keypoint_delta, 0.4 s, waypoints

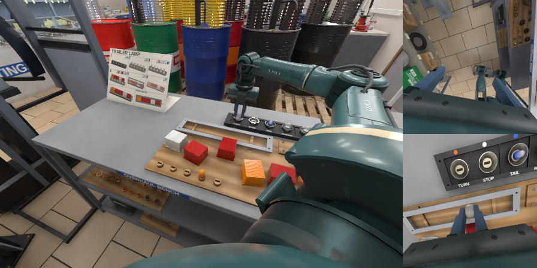R 162 371 571, 0 100 0, 94 0 -34, 18. L -515 123 -33, 1 100 1, 77 -1 64, 110. Base. Head -40 40. Camera 479, 0 65 76, 100 0 0

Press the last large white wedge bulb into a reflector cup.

R577507546518500499484500511 L501500501498501498499498498 B500500500 E504499
